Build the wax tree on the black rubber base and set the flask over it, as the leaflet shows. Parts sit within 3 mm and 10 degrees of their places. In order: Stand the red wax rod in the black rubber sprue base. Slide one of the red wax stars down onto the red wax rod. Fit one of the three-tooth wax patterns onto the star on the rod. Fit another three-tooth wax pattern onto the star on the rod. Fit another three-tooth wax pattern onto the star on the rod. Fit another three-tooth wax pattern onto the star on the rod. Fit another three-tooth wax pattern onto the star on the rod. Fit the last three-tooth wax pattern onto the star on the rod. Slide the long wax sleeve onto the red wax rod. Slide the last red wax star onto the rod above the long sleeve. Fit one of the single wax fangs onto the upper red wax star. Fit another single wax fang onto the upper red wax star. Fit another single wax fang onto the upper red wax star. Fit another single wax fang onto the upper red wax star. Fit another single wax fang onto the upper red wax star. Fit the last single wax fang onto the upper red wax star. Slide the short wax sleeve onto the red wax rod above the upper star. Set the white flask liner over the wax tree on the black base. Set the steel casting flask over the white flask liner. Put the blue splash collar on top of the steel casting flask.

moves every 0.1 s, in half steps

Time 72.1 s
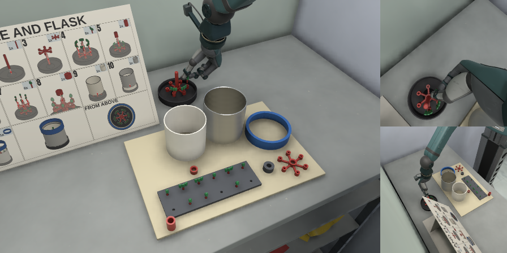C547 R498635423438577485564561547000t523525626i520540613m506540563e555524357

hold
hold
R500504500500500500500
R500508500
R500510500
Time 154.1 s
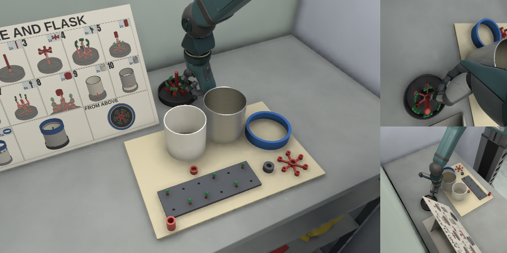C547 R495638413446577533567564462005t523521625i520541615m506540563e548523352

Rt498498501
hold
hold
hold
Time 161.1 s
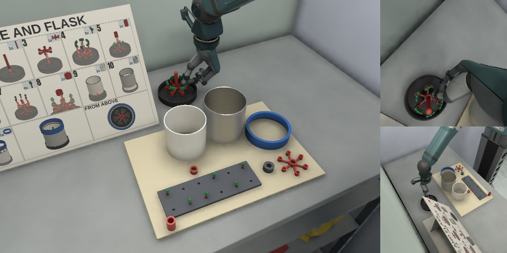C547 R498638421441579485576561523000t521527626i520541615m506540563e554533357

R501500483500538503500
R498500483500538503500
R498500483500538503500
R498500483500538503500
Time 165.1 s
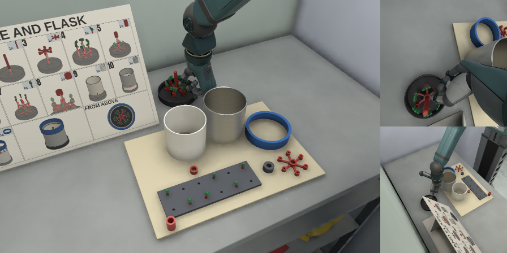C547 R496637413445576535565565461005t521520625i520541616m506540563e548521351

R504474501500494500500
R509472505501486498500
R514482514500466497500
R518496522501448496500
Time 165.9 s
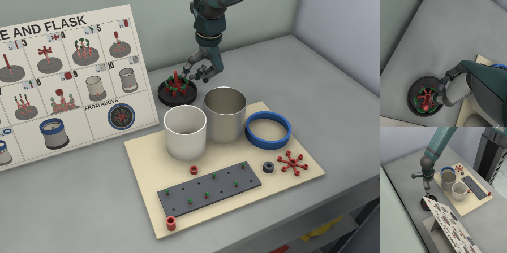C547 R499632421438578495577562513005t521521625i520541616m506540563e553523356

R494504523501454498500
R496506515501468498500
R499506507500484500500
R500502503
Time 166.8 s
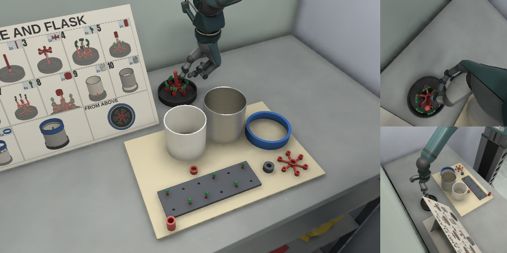C547 R498633423441579483574561528005t521521625i520540614m506540563e554530357

hold
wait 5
R499506502500488500500
R498510506501476498500
R498512506501474498500
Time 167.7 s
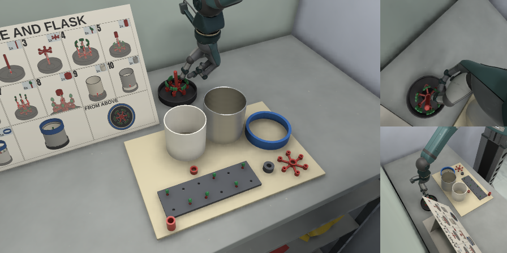C547 R498634423443579479571561535004t521521625i520540614m506540563e554533357

R499510504502482501500
R499510502502490501500
R500510500500496500500
R498510499
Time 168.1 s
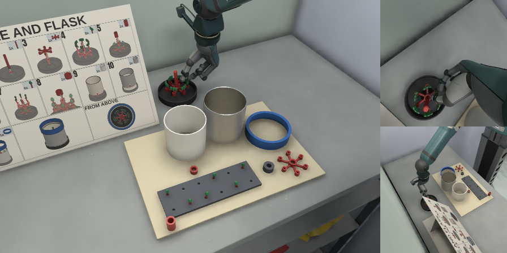C547 R498637423445579474568561541004t521521625i520540614m506540563e555537358

R498510499
R500506500
hold
hold
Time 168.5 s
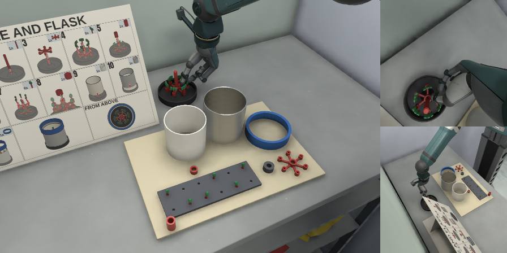C547 R498638423445579474568561541004t521521625i520540614m506540563e555539358

hold
hold
hold
hold
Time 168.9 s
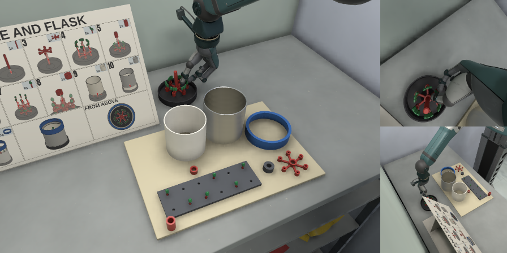C547 R498638423445579474568561541004t521521625i520540614m506540563e555538358

hold
Rt499502501
hold
Rt499503500
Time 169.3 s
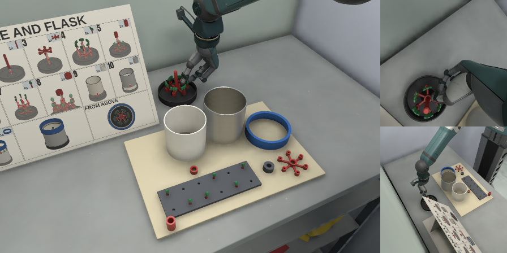C547 R498638423445579474568561541003t520522625i520540614m506540563e555538358

Rt500504500
Rt500504500
hold
Rt501503500
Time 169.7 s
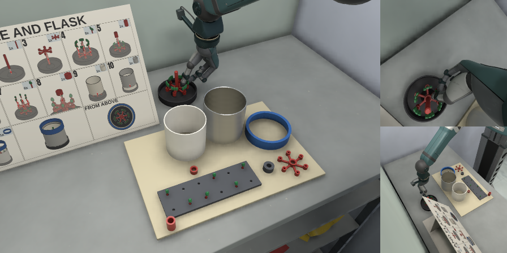C547 R498638423445579474568561541001t520524626i521540614m506540563e555538358

Rt501504500i499499499
hold
Rt501505499i499498498
Rt501506499
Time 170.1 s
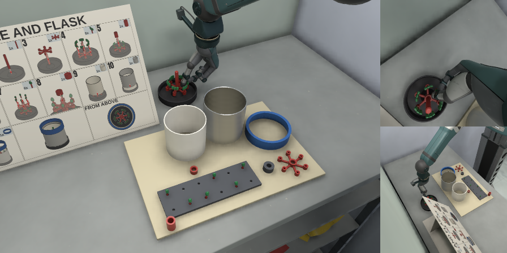C547 R498638423445579474568561541000t520526626i520540614m506540563e555538358

hold
hold
Rt500503500i499499500
Rt501503500
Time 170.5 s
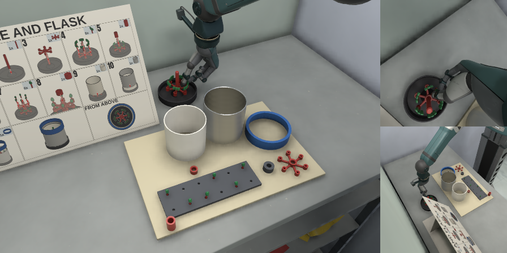C547 R498638423445579474568561541000t521527626i520541614m506540563e555538358

Rt501504499
Rt501503499
Rt501502499
hold
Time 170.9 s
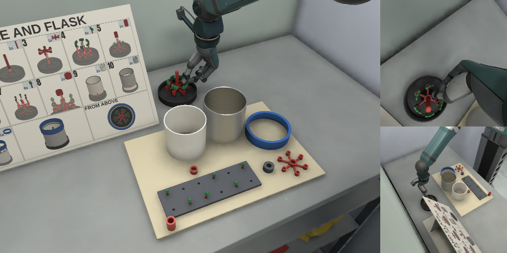C547 R498638423445579474568561541000t521527625i519541615m506540563e555538358

R497500503500492500500
R496498507501480498500
R495498509501472498500
R495498509504470501500
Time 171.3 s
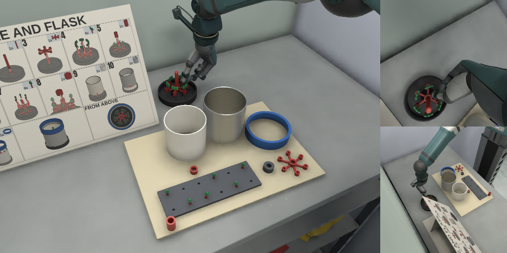C547 R497638425450580467562560551000t522527625i519541615m506540563e555543357

R496500507504478501500
hold
R500500500502498501500
R500500500
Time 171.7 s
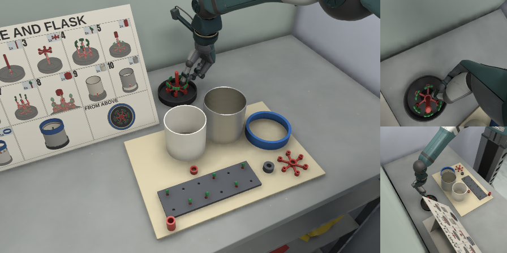C547 R497637425452580465557559557000t522527625i519541615m506540563e555544357

hold
hold
hold
hold
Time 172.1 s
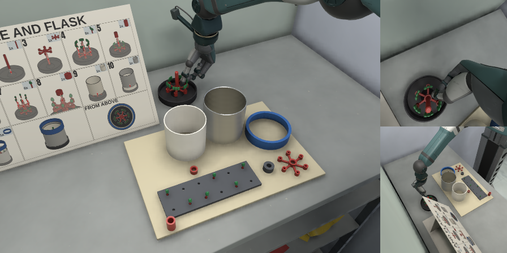C547 R497638425451580465557559557000t522527625i519541615m506540563e555544357

hold
Rt501497500i500500501
Rt502496500
Rt503495500
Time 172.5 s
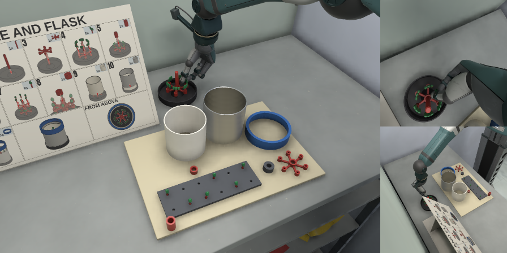C547 R497638425451580465557559557002t523524625i519541616m506540563e555544357

Rt501495500
Rt499496500
Rt497496500
Rt497498500
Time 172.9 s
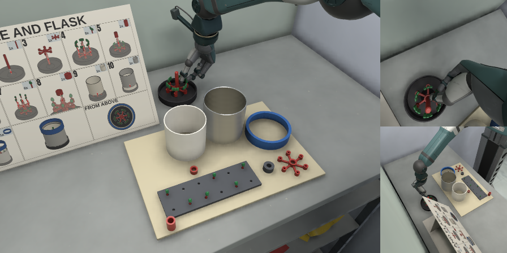C547 R497638425451580465557559557007t522519625i519541616m506540563e555544357

hold
hold
R502498501t499502499
R503496503
R503492503
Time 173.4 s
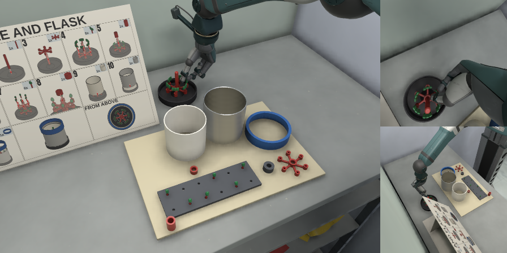C547 R497637426451580465557559557006t521520625i519541616m506540563e556544358

R503486503
R502476501500502500500
R504472498498506499500
R508478491497522500500
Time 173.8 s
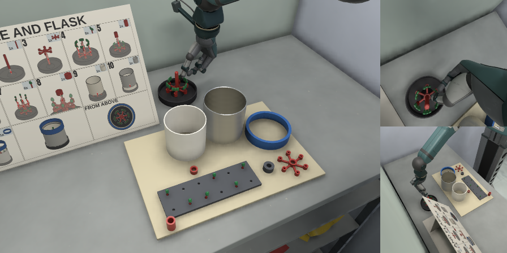C547 R498632426450580466559560554005t520521624i519541616m506540563e556538358

R512490482496540499500
R513498472494556501500
R511500465494566501500
R502500463493572499500
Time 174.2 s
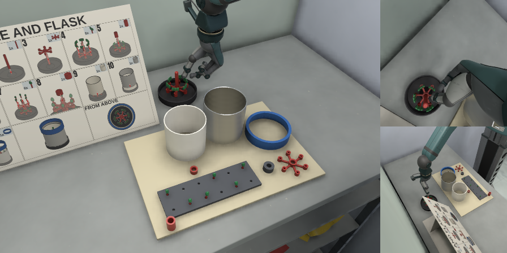C547 R500632420440579487575561523005t520521624i519541616m506540563e555526357

R492502462493574499500
R487502469494566498500
R486502476496552499500
R490504487497538497500
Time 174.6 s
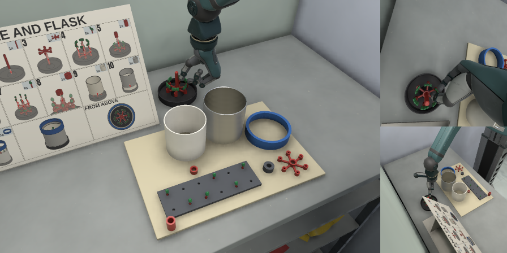C547 R497632415440579512578561487005t520521624i519541616m506540563e551521354

R492506491498526499500
R497506495498514499500
hold
hold
hold
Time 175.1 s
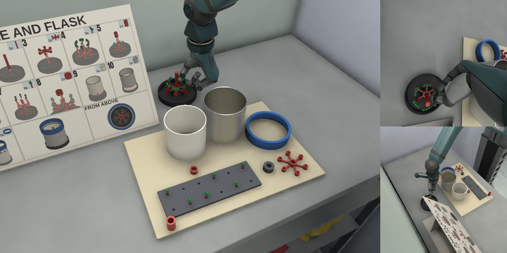C547 R497633414442580516577560479005t520521624i520540615m506540563e550523353

Ri500499498
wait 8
R500508503500496500500
R500518503500492500500
R502520501
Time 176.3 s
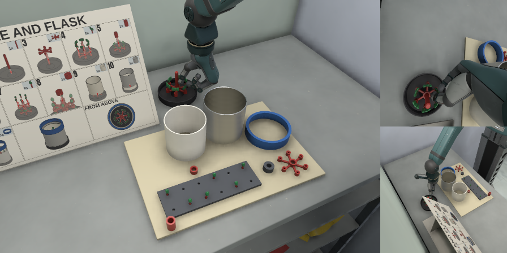C547 R497636415442580514578560482004t520521624i520540614m506540563e550524353

R500514500
R500510500
R500510500
hold
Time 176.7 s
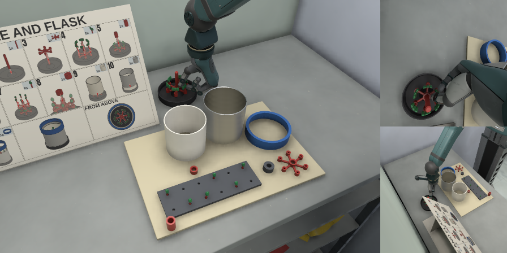C547 R497638415441580514578560482004t520521624i520540614m506540563e550527354

hold
hold
hold
Rt500503500
hold
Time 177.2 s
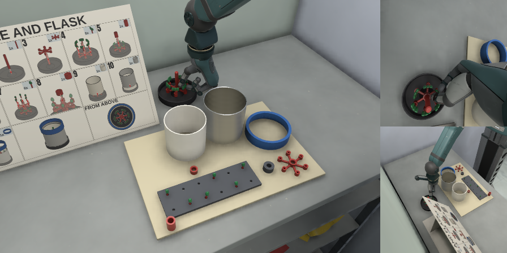C547 R497638415441580514578560482003t520522624i520540614m506540563e550527354

R500500500
Rt500503500
hold
hold
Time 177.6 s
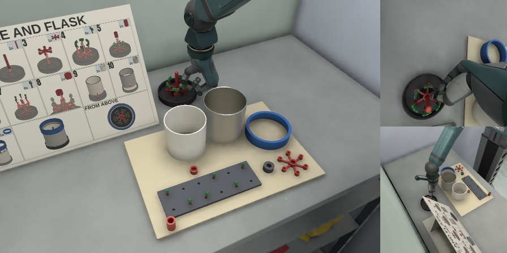C547 R497638415441580514578560482001t521524624i520540614m506540563e550527354

Rt500502500i500499500
Rt501502500
hold
Rt501502500i500498499
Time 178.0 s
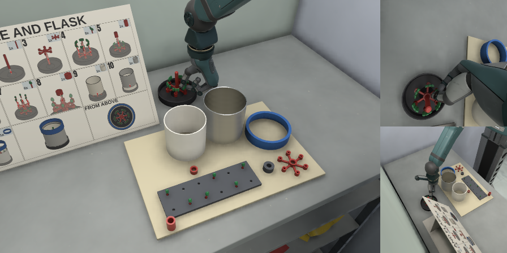C547 R497638415441580514578560482000t521525625i520540614m506540563e550527354

hold
hold
hold
hold
